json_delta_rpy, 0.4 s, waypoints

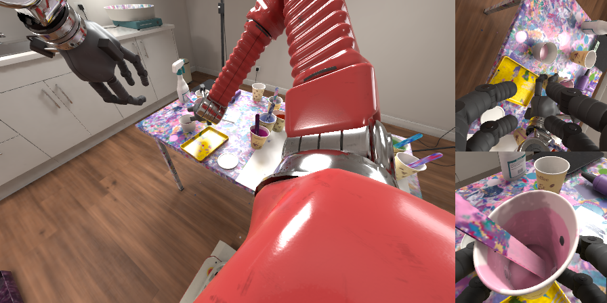R 510 -493 122, 65 -51 -56, -62 -79 0, 52, tips 18 -33 146, 18 35 147, -18 30 146, -18 -32 146. L 487 -246 333, 26 -49 -83, 38 -74 56, 26, tips 18 21 147, 18 -21 147, -18 -21 147, -18 21 147. Camera 103 -66 506, 36 -56 -74, -84 -54 0

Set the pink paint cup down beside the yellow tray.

{"right": {"position": {"x": -9.9, "y": -52.9, "z": -25.7}, "rotation": {"roll": 0.1, "pitch": -0.3, "yaw": -21.5}, "grip": 0.29, "thumb": {"thumb_x": 0.0, "thumb_y": 10.4, "thumb_z": -2.1}, "index": {"index_x": 0.0, "index_y": -17.6, "index_z": -3.7}, "middle": {"middle_x": 0.0, "middle_y": -13.7, "middle_z": -3.3}, "ring": {"ring_x": 0.0, "ring_y": 15.5, "ring_z": -3.7}}, "left": {"position": {"x": -0.3, "y": -0.2, "z": 0.3}, "grip": 0.21, "thumb": {"thumb_x": 0.0, "thumb_y": 0.5, "thumb_z": 0.2}, "index": {"index_x": 0.0, "index_y": 0.3, "index_z": 0.1}, "middle": {"middle_x": 0.0, "middle_y": -0.8, "middle_z": -0.1}, "ring": {"ring_x": 0.0, "ring_y": 0.0, "ring_z": 0.2}}}
